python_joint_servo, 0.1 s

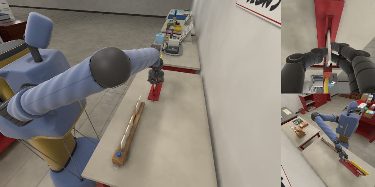R joints 123 9 -113 101 -33 22 23, 702 296 987, 2 53 -85, -99 11 5, 0, tips 0 -10 175, 15 12 178, -15 11 177. Torso joints 514. Camera 681 -655 1611, -8 78 -62, 99 12 2
arm.servo_j([2.139, 0.156, -1.968, 1.754, -0.569, 0.390, 0.400])
arm.gripper.move(0.000)
arm.move_thumb(0.000, -0.010, 0.175)
arm.move_index(0.015, 0.012, 0.178)
arm.move_middle(-0.015, 0.011, 0.177)
torso.move(0.514)

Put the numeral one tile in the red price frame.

arm.servo_j([2.131, 0.101, -1.962, 1.700, -0.572, 0.399, 0.411])
arm.move_thumb(0.000, 0.009, 0.165)
arm.move_index(0.015, -0.007, 0.169)
arm.move_middle(-0.015, -0.007, 0.170)
torso.move(0.513)
